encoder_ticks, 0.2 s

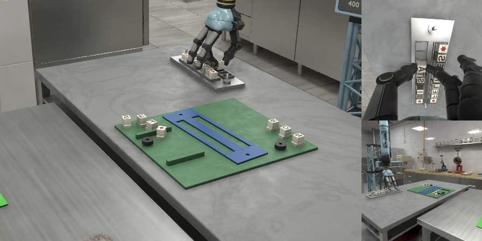R joints 50 39 1 127 6 12 -33, 405 -388 63, 6 -2 -100, 92 -38 6, 16, tips 0 -21 175, 30 95 176, 0 18 177, -30 94 176. Torso joints 653. Camera 1883 733 702, -68 -60 -42, -66 75 2
2622,2490,2062,3489,2120,2180,1667,16,0,-21,175,30,95,176,0,18,177,-30,94,176,653

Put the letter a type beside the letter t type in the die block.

2623,2498,2063,3488,2119,2172,1667,1,0,-2,167,30,95,175,0,-10,164,-30,95,176,653
